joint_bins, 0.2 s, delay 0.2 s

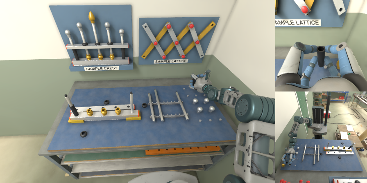R joints 96 -75 47 85 -20 -22 121, 723 -310 131, 96 -3 -29, -22 -70 -67, 34, tips 0 -26 156, 25 0 156, 0 26 157, -26 0 157. Torso joints 585. Base. Head -4 43. Camera 23 157 682, 73 -5 -68, -6 -100 0

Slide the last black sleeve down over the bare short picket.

131 120 109 140 117 143 124 30 128 128 128 128 128 128 128 128 128 128 128 128 128 128 128 128 128 128
